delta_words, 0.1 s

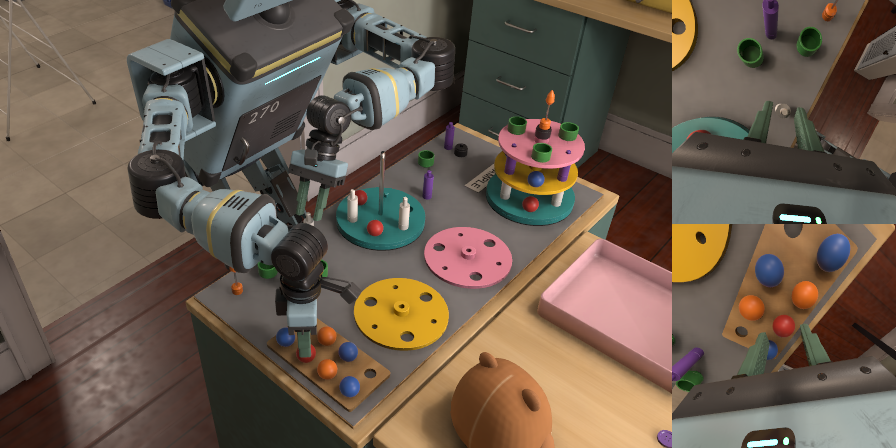R -66 952 809, 0 100 -1, 2 -1 -100, 45. L -67 930 1138, -21 90 -39, -88 0 48, 32. Base. Camera 1022, -1 65 76, 100 1 0

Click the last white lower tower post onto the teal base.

R right 0 L left 1 down 4 near 1 B500500500
